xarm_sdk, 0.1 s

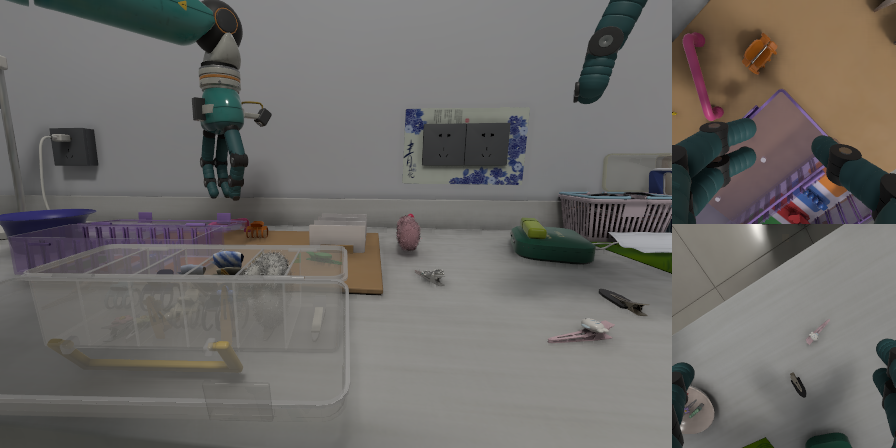R 438 -33 942, 0 0 -100, 0 100 0, 126, tips 0 -75 146, 12 74 147, -12 74 147. L 490 486 851, 0 -1 -100, -27 -96 1, 40, tips 0 29 146, 12 -28 147, -12 -28 146. Base. Head 34 10. Camera 163 52 884, 81 56 -17, 56 -83 0
right.set_servo_cartesian([438.3, -32.6, 942.3, -180.0, 0.0, 179.9])
right.set_gripper_position(850)
right.move_thumb(0.0, -74.9, 145.6)
right.move_index(11.5, 73.7, 146.7)
right.move_middle(-11.5, 73.7, 146.7)
left.set_servo_cartesian([490.5, 486.3, 851.1, 179.3, 0.0, -15.9])
left.set_gripper_position(267)
left.move_thumb(0.0, 28.8, 145.9)
left.move_index(11.5, -27.8, 146.7)
left.move_middle(-11.5, -27.9, 146.5)
base.move(0.0, 0.0, 0.0)
head.move(34.3, 9.9)

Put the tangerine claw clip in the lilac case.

right.set_servo_cartesian([438.4, -32.6, 942.3, -180.0, 0.0, 179.9])
left.set_servo_cartesian([535.9, 490.8, 840.1, 179.7, -0.2, -33.9])
left.move_thumb(0.0, 28.9, 145.9)
left.move_index(11.5, -27.9, 146.7)
left.move_middle(-11.5, -28.0, 146.4)
